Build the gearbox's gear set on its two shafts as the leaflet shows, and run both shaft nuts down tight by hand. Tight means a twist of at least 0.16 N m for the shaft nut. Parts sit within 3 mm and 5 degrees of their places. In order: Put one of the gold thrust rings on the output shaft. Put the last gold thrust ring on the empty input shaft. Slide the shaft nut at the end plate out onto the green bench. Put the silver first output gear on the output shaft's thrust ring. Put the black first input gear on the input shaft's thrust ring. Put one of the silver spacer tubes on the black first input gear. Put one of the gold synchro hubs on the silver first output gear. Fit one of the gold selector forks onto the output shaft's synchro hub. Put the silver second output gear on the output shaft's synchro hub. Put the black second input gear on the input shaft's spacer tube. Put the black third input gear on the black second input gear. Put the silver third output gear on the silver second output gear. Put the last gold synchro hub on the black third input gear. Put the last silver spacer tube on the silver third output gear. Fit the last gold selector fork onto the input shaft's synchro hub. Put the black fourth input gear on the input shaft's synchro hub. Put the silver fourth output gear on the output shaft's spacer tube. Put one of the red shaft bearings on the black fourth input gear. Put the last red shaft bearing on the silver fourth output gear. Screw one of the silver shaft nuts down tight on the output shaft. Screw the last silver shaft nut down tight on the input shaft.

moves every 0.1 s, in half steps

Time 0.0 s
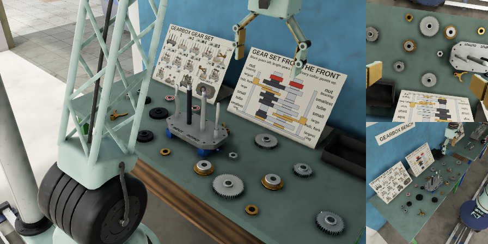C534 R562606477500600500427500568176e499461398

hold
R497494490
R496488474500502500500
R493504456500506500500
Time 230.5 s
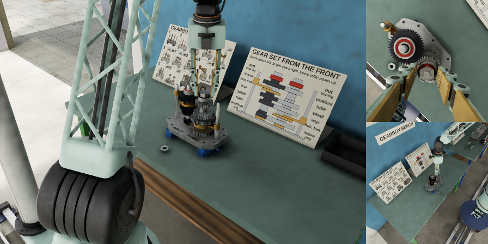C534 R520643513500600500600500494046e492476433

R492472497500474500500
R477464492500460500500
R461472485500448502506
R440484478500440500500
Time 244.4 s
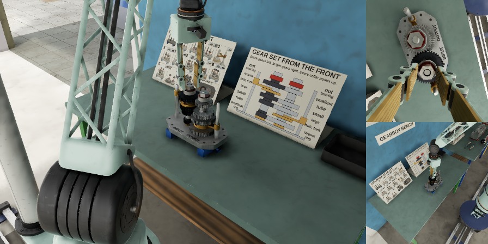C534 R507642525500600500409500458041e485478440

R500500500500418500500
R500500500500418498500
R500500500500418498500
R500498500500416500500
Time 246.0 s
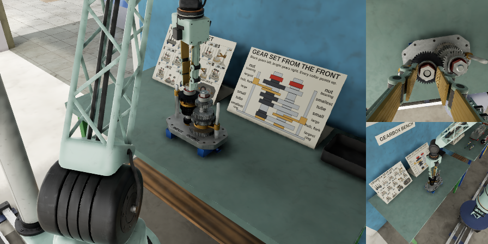C534 R507641525500600500551500414041e485478439

hold
hold
hold
R500500500500518500500
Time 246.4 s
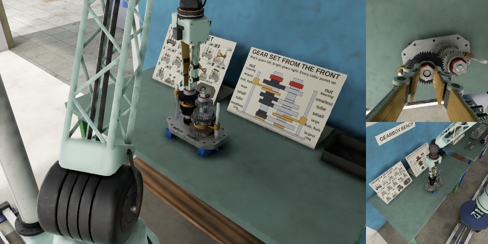C534 R507641525500600500551500414029e485478439

R500500500500550500500
R500500500500574500500
R498500502500584500500
R498500502500584500500
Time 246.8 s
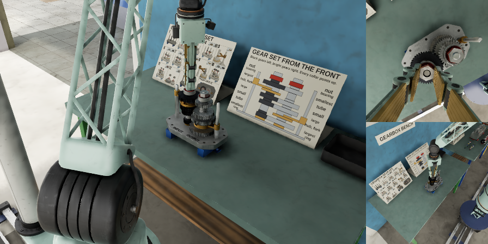C534 R507641525500600500506500400029e485478439

R498500502500582500500
R500500502500582500500
R500500502500582500500
R500500502500584500500
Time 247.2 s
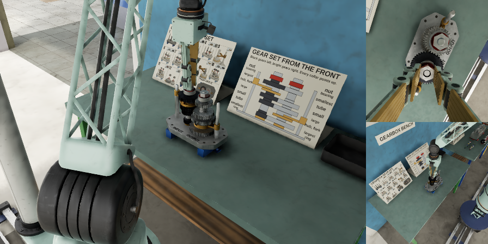C534 R507641524500600500448500415029e485478440

R498500502500584500500
R498500502500584500500
R500500502500582500500
R500500502500582500500
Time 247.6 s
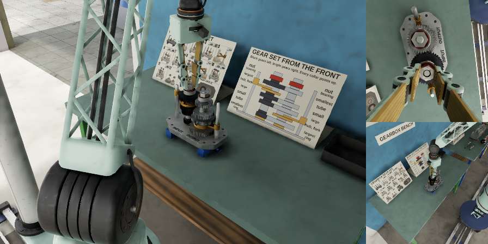C534 R507641524500600500408500461029e485478440

R500500504500584500500
R500500504500584500500
R500500504500582500500
R500500504500582500500
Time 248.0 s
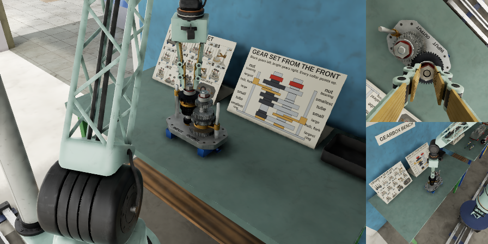C534 R507641524500600500402500521029e485478440

R500500504500582500500
R500500504500584500500
R500500504500584500500
R502500502500582500500
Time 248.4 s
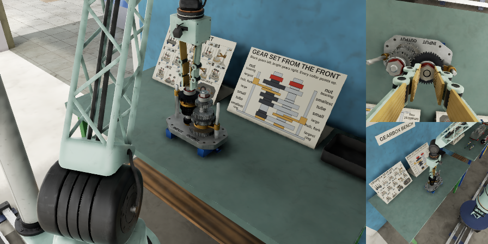C534 R506641524500600500433500574029e485478440

R502500502500582500500
R502500502500582500500
R500500502500584498500
R502500502500584498500
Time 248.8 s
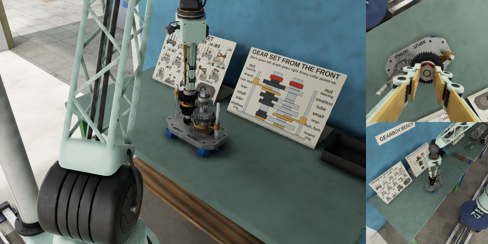C534 R506641525500600500488500599029e485478440

R502500502500584500500
R502500502500582500500
R502500502500582500500
R502500502500584500500
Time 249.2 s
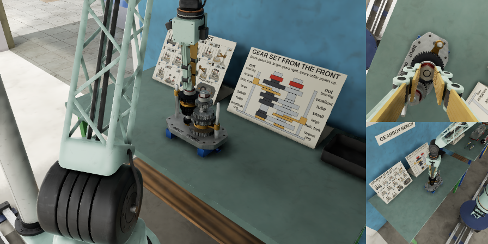C534 R506642525500600500547500588029e485478440

R502500500500584500500
R502500500500582500500
R502500500500582500500
R500500500500582498500
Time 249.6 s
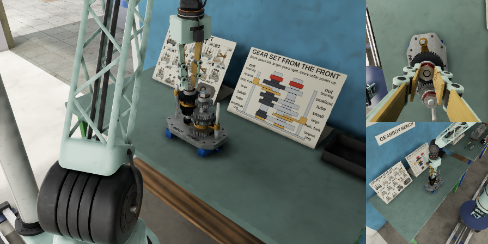C534 R507642525500600500590500545029e485478440

R500500500500582498500
R500500500500564500500
R502500500500534500500
hold
